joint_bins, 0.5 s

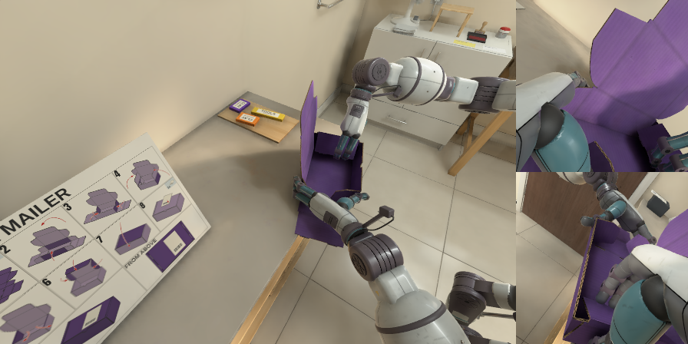R joints 78 40 -50 97 89 -80 -52, 689 -110 846, 1 0 -100, -10 100 0, 49, tips 18 21 153, 30 88 154, 6 93 153. L joints 30 32 -19 119 39 -32 75, 665 72 843, 26 -92 -30, -96 -29 6, 119, tips 19 40 136, 30 -160 131, 6 -150 141. Torso joints 415. Base. Camera 581 588 1416, 38 -56 -74, -82 -58 2

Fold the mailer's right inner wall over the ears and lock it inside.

128 128 128 128 128 128 128 71 127 132 127 127 126 128 128 126 128 127 129 130 129 129 127 129 255 128 126 128 128 132 130 128 129 127 128 128 128 128
